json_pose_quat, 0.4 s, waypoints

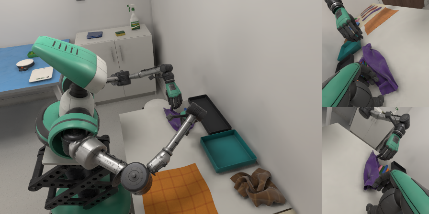R 580 -159 87, 0 0 -100, 10 100 0, 40, tips 15 19 124, 21 74 125, 4 74 125, -13 75 121, -27 77 109. L 584 100 38, 0 0 -100, -10 100 0, 34, tips 15 -23 124, 21 -72 125, 4 -71 125, -13 -72 121, -27 -74 109. Base. Camera 333 -831 802, 15 77 -63, 97 -24 -5
{"right": {"position": [0.580, -0.159, 0.087], "rotation": [0.001, 0.050, 0.999, 0.002], "gripper": 0.040, "thumb": [0.015, 0.019, 0.124], "index": [0.021, 0.074, 0.125], "middle": [0.004, 0.074, 0.125], "ring": [-0.013, 0.075, 0.121], "little": [-0.027, 0.077, 0.109]}, "left": {"position": [0.584, 0.100, 0.038], "rotation": [0.001, -0.049, 0.999, -0.001], "gripper": 0.034, "thumb": [0.015, -0.023, 0.124], "index": [0.021, -0.072, 0.125], "middle": [0.004, -0.071, 0.125], "ring": [-0.013, -0.072, 0.121], "little": [-0.027, -0.074, 0.109]}, "base": [0.000, 0.000, 0.000]}

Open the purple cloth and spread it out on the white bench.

{"right": {"position": [0.581, -0.159, 0.086], "rotation": [0.000, 0.050, 0.999, 0.002], "gripper": 0.039, "index": [0.021, 0.075, 0.126], "little": [-0.027, 0.078, 0.109]}, "left": {"position": [0.586, 0.100, 0.016], "rotation": [0.001, -0.050, 0.999, -0.001], "thumb": [0.015, -0.022, 0.125], "index": [0.021, -0.071, 0.125]}}
